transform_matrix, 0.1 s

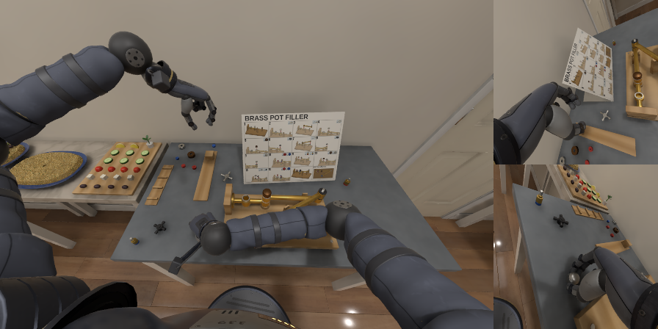R 305 194 16, 0 0 -100, 64 77 0, 19, tips 16 29 124, 24 62 125, 6 63 125, -10 40 59, -21 40 53. L 541 221 322, 0 -1 -100, -71 71 0, 34, tips 15 -22 124, 24 -71 125, 6 -71 126, -10 -41 65, -21 -39 59. Base. Camera 129 13 610, 67 11 -74, 16 -99 0
right matrix: -0.769 0.640 -0.004 0.305 0.640 0.769 0.001 0.194 0.003 -0.002 -1.000 0.016; gripper: 0.019; thumb: 0.016 0.029 0.124; index: 0.024 0.062 0.125; middle: 0.006 0.063 0.125; ring: -0.010 0.040 0.059; little: -0.021 0.040 0.053
left matrix: -0.708 -0.706 0.000 0.541 -0.706 0.708 -0.005 0.221 0.003 -0.004 -1.000 0.322; gripper: 0.034; thumb: 0.015 -0.022 0.124; index: 0.024 -0.071 0.125; middle: 0.006 -0.071 0.126; ring: -0.010 -0.041 0.065; little: -0.021 -0.039 0.059
base: 0.000 0.000 0.000

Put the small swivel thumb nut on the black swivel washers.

right matrix: -0.777 0.630 -0.004 0.307 0.630 0.777 0.002 0.191 0.004 -0.002 -1.000 0.033; gripper: 0.004; thumb: 0.017 0.046 0.118; index: 0.022 0.052 0.122; middle: 0.006 0.055 0.122; ring: -0.010 0.041 0.057; little: -0.021 0.040 0.052
left matrix: -0.708 -0.706 0.000 0.541 -0.706 0.708 -0.005 0.221 0.003 -0.004 -1.000 0.321; middle: 0.006 -0.072 0.126
